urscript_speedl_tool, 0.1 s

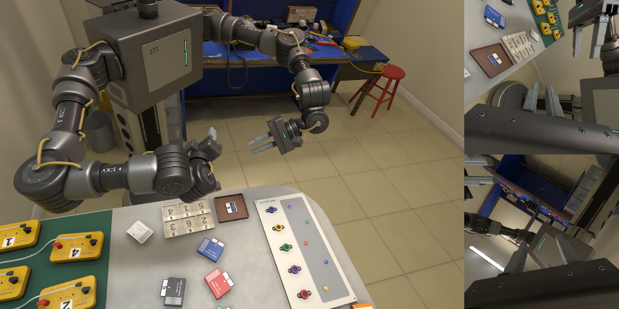R -34 524 537, 3 26 97, -69 71 -17, 56. L 123 586 574, -85 50 -15, -51 -71 50, 16. Camera 801, 7 74 67, 100 -9 0

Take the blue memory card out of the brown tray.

speedl(in_tool([0.211, 0.088, 0.056, -1.01, 0.54, -1.02]), a=5) # right
rq_move(124) # right
speedl(in_tool([0.004, -0.044, -0.012, -0.01, 0.48, -0.61]), a=5) # left
rq_move(218) # left
